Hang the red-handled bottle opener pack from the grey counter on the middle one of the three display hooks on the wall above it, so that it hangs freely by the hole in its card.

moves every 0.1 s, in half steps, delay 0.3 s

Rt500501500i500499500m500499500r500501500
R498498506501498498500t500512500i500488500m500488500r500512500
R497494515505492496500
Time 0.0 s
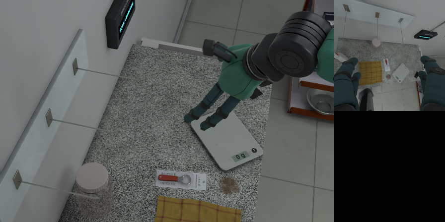C550 R524668406456580541525468591126t518426647i518574647m482574647r482426647e616620340

R495492531507486493500t500511499i500489499m500489499r500511499
R495492545511478488500t500507499i500490499m500490499r500510499
R497508559514470483500t500506500i500489500m500489500r500511500
R500532569518462478500t500505500i500488500m500488500r500512500
R503556568518456474500t500506500i500488500m500488500r500512500
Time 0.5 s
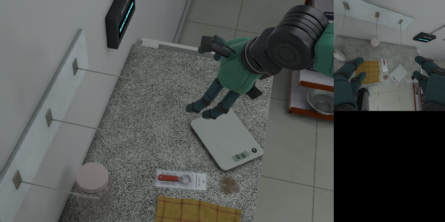C550 R523667410456580540518464591105t518439647i518560647m482560647r482440647e614619341

R506574561520452472500t500507500i500488500m500488500r500512500
R509586550519450469500t500508500i500495500m500495500r500505500
R511592540518452468500t500509500i500496500m500496500r500504500
R510594534518452468500t500509500i500498500m500498500r500502500
R509596529515450469500t500501500i500491499m500491499r500509499
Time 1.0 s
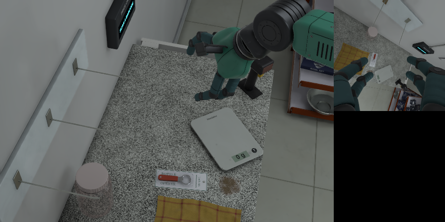C550 R524679425459583537479451585078t518449646i518543647m482543647r482457647e604619348

R509596526513448468500t500514498i500474495m500474495r500526495
R508596523512448469500t500507499i500492499m500492499r500508499
R507596522512448469500t500501500i500507501m500507501r500493501
R505596521509450470500
R505596521508448469500
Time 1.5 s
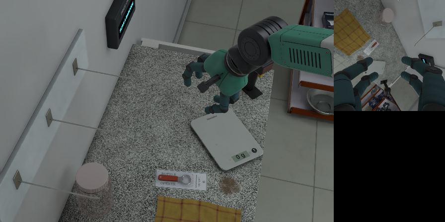C550 R527702433467589532434454560049t518462646i518527645m482527645r482473645e595620358

R505598518506446470500
R505598518504446473500
R503600517503446475500
R503600517505444476500
R501600516505444479500
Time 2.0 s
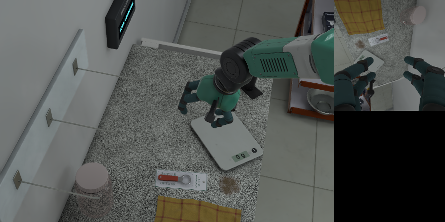C550 R528726438477594526407471521064t518460646i518539647m482539647r482461647e584624372

R501600516504442481500
R501600516503442482500
R498602516503442482500
R497602515502442484500
R497602515502442484500
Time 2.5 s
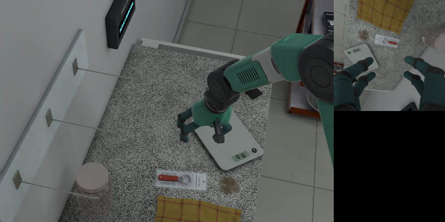C550 R529750441484597519404489475064t518460646i518540646m482540646r482460646e572633387

R497600515500440486500
R495600514500440486500
R494600513499442487500
R492602514499440487500
R491602516498440489500
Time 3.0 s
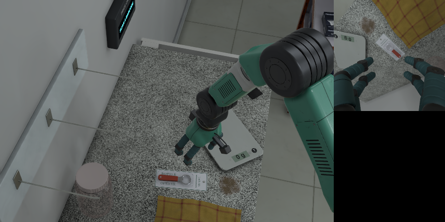C550 R528775445489599513427501431064t518460646i518540646m482540646r482460646e561648403

R492598514497444490500
R491586513499450492500
R493568510501458496500
R493552507501468496500
R497538505501478498500
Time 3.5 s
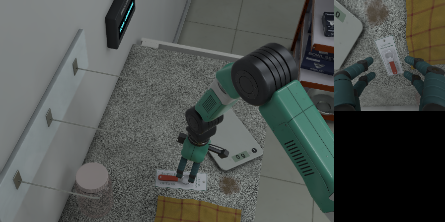C550 R527800448494600507468505405064t518460646i518540646m482540646r482460646e552668415

R495528504501484498500
R498518503500490500500
hold
hold
hold
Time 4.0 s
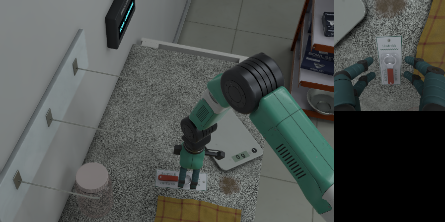C550 R525811450495600506491506401064t518460646i518540646m482540646r482460646e549680419

R498506499498500499500
R497512500495500497500
R494522501490498493500
R494528501490500490500
R497530500
R497524500
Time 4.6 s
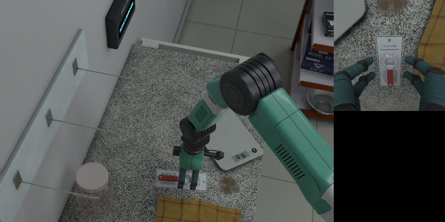C550 R525812450496600505492504400064t518460646i518540646m482540646r482460646e548682420

R500518500
R500512500
R500508500
hold
Rr500499500
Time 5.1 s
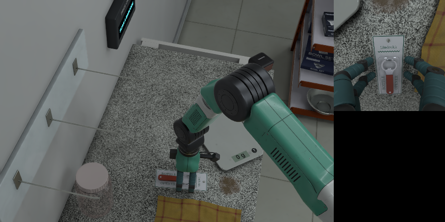C550 R524818450500600500492500400064t518460646i518540646m482540646r482460646e546689421

hold
R500504500500500500500
hold
Ri500501500m500501500
hold
Rt500505500i500495500m500495500r500505500
hold
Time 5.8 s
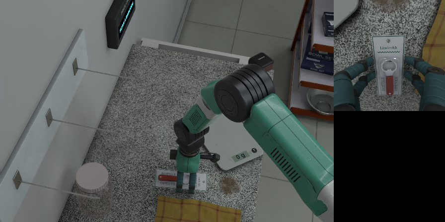C550 R524819450500600500492500400065t518460646i518540646m482540646r482460646e547689422

Rt500505500
Rt500505500i500495500m500495500r500505500
Rt500505500i500495500m500495500r500505500
Rt500505500m500495500
Rt500505500i500495500m500495500r500505500
Rt500505500i500495500m500495500r500505500
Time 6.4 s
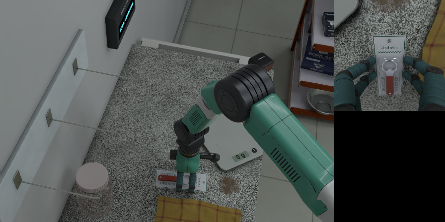C550 R524819450500600500492500400055t518466646i518537646m482536646r482464646e547689422

Rt500505500i500495500m500495500
R500504500t500500501i500500501m500499500r500505500
Rt500503499i500495499m500495499
Rt500507498i500490498m500490498r500510498
Rt500510497i500485497m500485497r500514497
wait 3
R501498498
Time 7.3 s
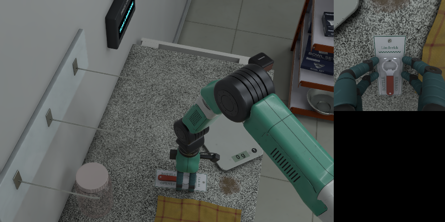C550 R524818450500600500492500400047t518471647i518534646m482534646r482468647e546689421

R501490498
R500476497499506502500
R498462496496514502500
R496448492489532505500
R495438489483548507500
R495438487474558509500
R494444484470560511500
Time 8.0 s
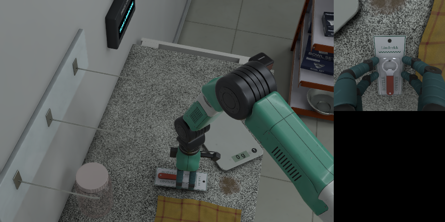C550 R524815449499600499488499401047t518471647i518534647m482534647r482468647e547686421

R492448484466560513500
R491450481465560515500
R492450480464558513500
R493452478462556515500
R492454480461556514500
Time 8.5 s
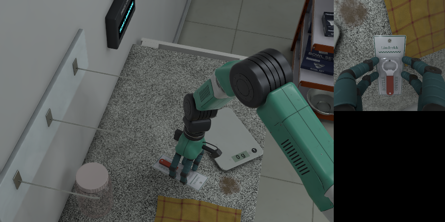C550 R523801445487597482447478419047t518471647i518534647m482534647r482468647e554677422

R491456479460554516500
R492458477457552516500
R492458477456552518500
R490460476454550517500
R490460476454548517500
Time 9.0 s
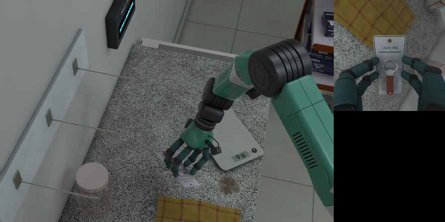C550 R520789440463586464421451463047t518471647i518534647m482534647r482468647e563673425

R488462475451548517500
R490462473450548516500
R490462473450546516500
R488462472450546516500
R485462472450544516500
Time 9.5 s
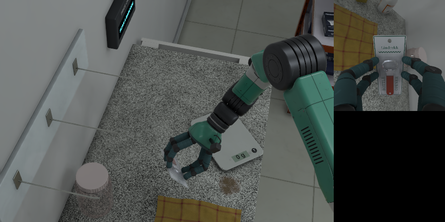C550 R516778434435563457425436519047t518471647i518534647m482534647r482468647e571672428

R484460471450544516500
R482460470450544516500
R481458467448544515500
R478454465449544513500
R473448462449546513500
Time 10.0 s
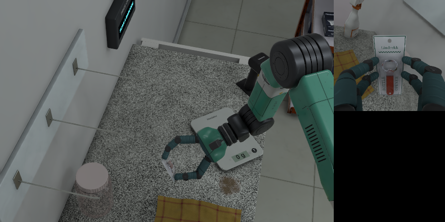C550 R512768427413536466451448570047t518471647i518534647m482533647r482468647e574672429

R467444460454548514500
R463440459458546514500
R459440464467542516500
R458442470477538515500
R461452480488530516500
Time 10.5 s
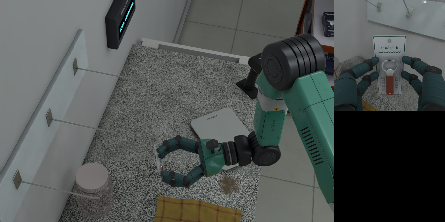C550 R506756419402516492489480597047t518471647i518534647m482534647r482468647e567670425

R465460487497524515500
R473472496499516512500
R481482499500510510500
R490490500501506506500
hold
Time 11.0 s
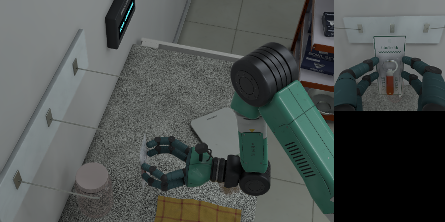C550 R496742414402504519519498598047t518471647i518534647m482534647r482468647e550665411

hold
R500500500
hold
R497496500
R494490501
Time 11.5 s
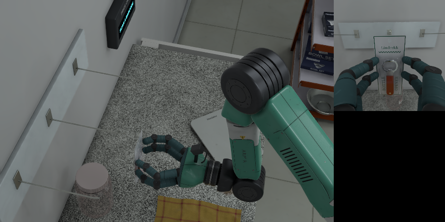C550 R494740414403500524524499597047t518471647i518534647m482534647r482468647e546665407

R488482504
R481476506
R476476510
R474482509
R475490507
R478498504
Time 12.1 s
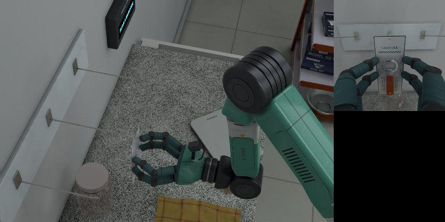C550 R492737414403500524524499597047t518471647i518534647m482534647r482468647e547662405

R480504503
R482506505
R482506505
R482506505
R479506505
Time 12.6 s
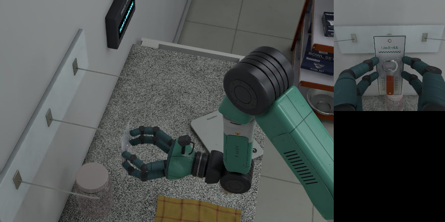C550 R486735416403500524524499597047t518471647i518534647m482534647r482468647e546659402

R477504505
R470502508
R465502507
R465502507
R474500506
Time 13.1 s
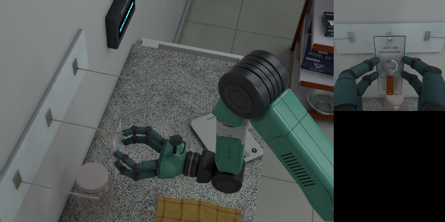C550 R481736417403500524524499597047t518471647i518534647m482534647r482468647e544661401

R485500504
hold
hold
R500500500
hold
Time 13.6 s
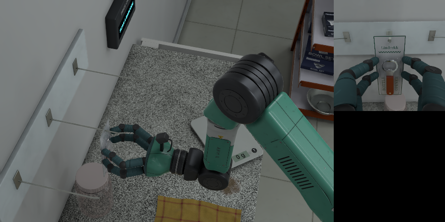C550 R474737419403500524524499597047t518471647i518534647m482534647r482468647e542662399

Rt500509498
Rt500503499i500492499m500492499r500507499
Rt500491500i500504500m500504500r500495500
Rt500483500i500512500m500513500r500486500
Rt500481500i500515500m500515500r500484500
Rt500489500i500511500m500511500r500488500
hold
Ri500501500r500499500
hold
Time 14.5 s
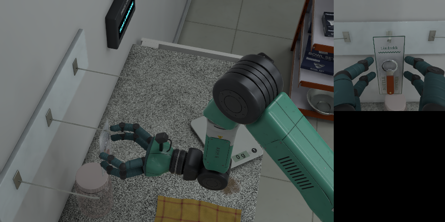C550 R474737419403500524524499597070t518457647i518543647m482543647r482458647e542662399

R508500499
R518500495
R533500491
R545500488
R561500487
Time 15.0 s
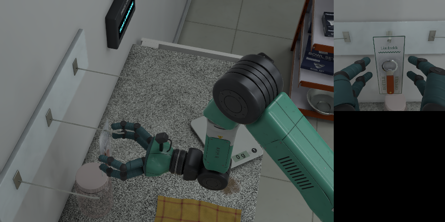C550 R474737419403500524524499597078t518453647i518547647m482547647r482453647e542662399

R569500485
R566500486
R556500486
R541500490
R529500494
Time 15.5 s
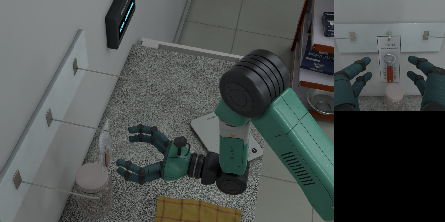C550 R486737416403500524524499597078t518453647i518547647m482547647r482453647e546661403

hold
hold
R500500500
hold
hold
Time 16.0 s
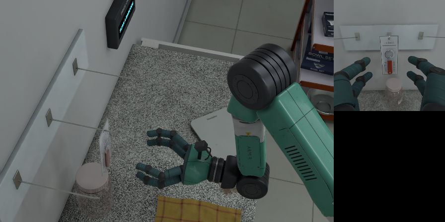C550 R496737414403500524524499597078t518453647i518547647m482547647r482453647e549662407

hold
hold
hold
hold
hold
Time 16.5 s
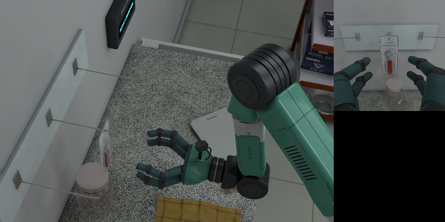C550 R496737414403500524524499597078t518453647i518547647m482547647r482453647e549662407

hold
hold
hold
hold
hold
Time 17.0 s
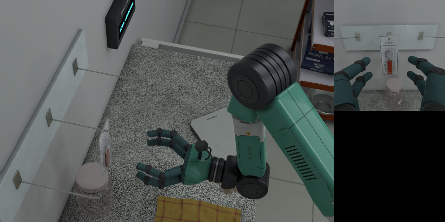C550 R496737414403500524524499597078t518453647i518547647m482547647r482453647e549662407

done
